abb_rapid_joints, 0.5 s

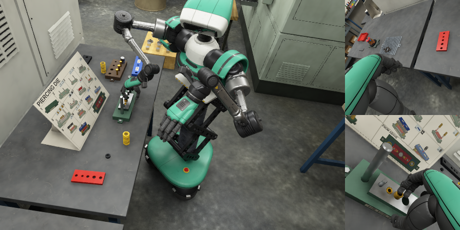R joints 109 36 -113 130 -115 100 -41, 390 -126 936, 0 -1 -100, 70 -71 0, 41, tips 14 19 124, 24 75 125, 6 74 125, -10 41 66, -22 39 59. L joints 71 58 -23 104 65 -105 25, 499 339 1189, 0 0 -100, -100 0 0, 96, tips 15 12 123, 21 -106 124, 4 -106 125, -13 -107 122, -28 -104 102. Torso joints 268. Base. Camera 930 758 1849, -50 -50 -70, -78 62 11
T_ROB_R: MoveAbsJ [109.1,36.3,-113.1,129.9,-115.5,99.9,-41.1], vmax, fine, tool0;
T_ROB_R: g_MoveTo 40.9;
T_ROB_R: Set_thumb [14.4,18.6,124.1];
T_ROB_R: Set_index [23.5,74.8,125.2];
T_ROB_R: Set_middle [6.1,74.3,124.9];
T_ROB_R: Set_ring [-10.1,40.5,65.8];
T_ROB_R: Set_little [-21.7,38.9,59.4];
T_ROB_L: MoveAbsJ [70.9,58.4,-22.6,104.3,65.0,-104.9,25.0], vmax, fine, tool0;
T_ROB_L: g_MoveTo 96.0;
T_ROB_L: Set_thumb [15.1,12.0,123.1];
T_ROB_L: Set_index [21.1,-105.7,124.2];
T_ROB_L: Set_middle [4.0,-106.2,125.3];
T_ROB_L: Set_ring [-12.5,-106.9,121.5];
T_ROB_L: Set_little [-28.1,-104.4,102.2];
Set_torso [268.2];
Set_base [0.0,0.0,0.0];

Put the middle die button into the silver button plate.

T_ROB_R: MoveAbsJ [108.2,36.4,-114.2,129.6,-117.0,99.2,-40.8], vmax, fine, tool0;
T_ROB_R: g_MoveTo 41.5;
T_ROB_R: Set_thumb [14.6,18.2,124.1];
T_ROB_R: Set_index [24.1,75.2,124.8];
T_ROB_R: Set_middle [6.0,74.3,124.9];
T_ROB_R: Set_ring [-10.1,40.6,66.1];
T_ROB_R: Set_little [-21.5,38.9,59.5];
Set_base [-0.1,-0.1,0.0];
